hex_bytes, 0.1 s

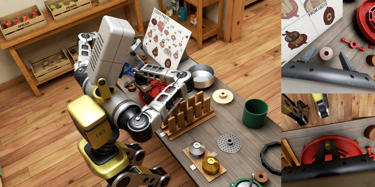R -144 1074 1075, 0 100 0, -55 0 84, 18. L -142 1065 1432, 51 82 -25, -44 0 -90, 76. Base. Camera 1139, -11 69 71, 99 16 0

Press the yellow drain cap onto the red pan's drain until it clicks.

800801842800800800FFF8008008008008008004F2800800800
